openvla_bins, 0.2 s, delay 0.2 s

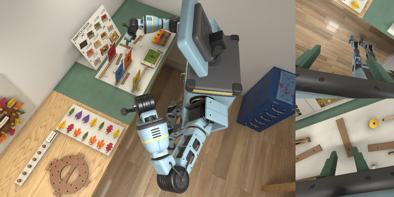R -159 -461 1620, -27 37 89, 47 -75 46, 37. L -23 112 943, -6 45 89, 16 -88 45, 110. Base. Camera 2120, 6 -45 -89

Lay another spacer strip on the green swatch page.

128 128 128 128 128 128 86 128 128 128 128 128 128 255 128 128 128
